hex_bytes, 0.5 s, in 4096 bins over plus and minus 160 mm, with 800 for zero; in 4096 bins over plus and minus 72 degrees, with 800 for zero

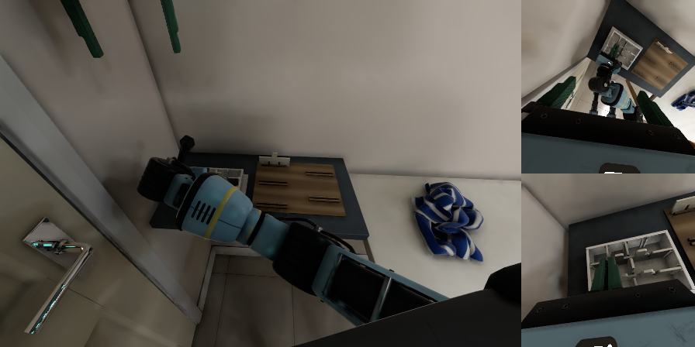R -185 431 441, 5 66 75, 100 0 -6, 3. L -199 84 383, 0 100 0, 97 0 23, 110. Base. Camera 498, 0 70 72, 100 0 0

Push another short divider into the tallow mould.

7E67FF818801804800DD8800800800800800800000800800800
